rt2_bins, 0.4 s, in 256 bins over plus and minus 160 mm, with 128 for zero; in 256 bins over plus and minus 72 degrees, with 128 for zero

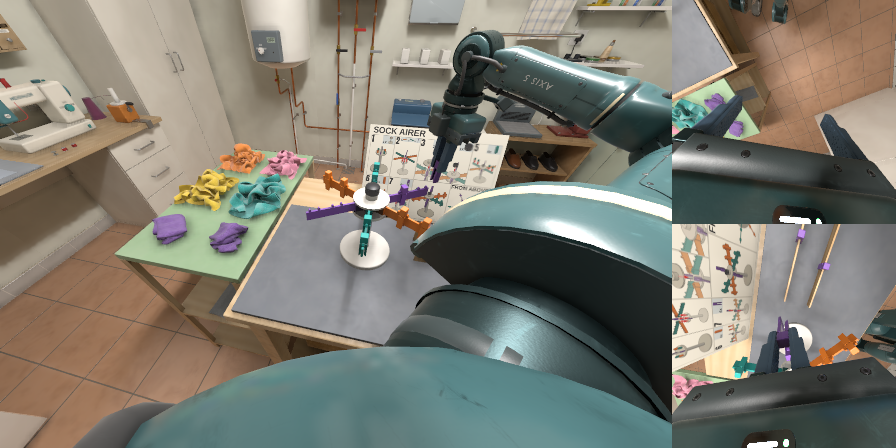R 282 -554 278, 0 -1 -100, -89 46 0, 15. L 387 228 506, 0 0 -100, 0 100 0, 110. Base. Head -42 44. Camera 90 -55 543, 54 -48 -69, -67 -74 0

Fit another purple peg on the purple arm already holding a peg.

0 137 136 122 128 128 132 255 128 128 128 128 128 128 0 128 128 128 128 128
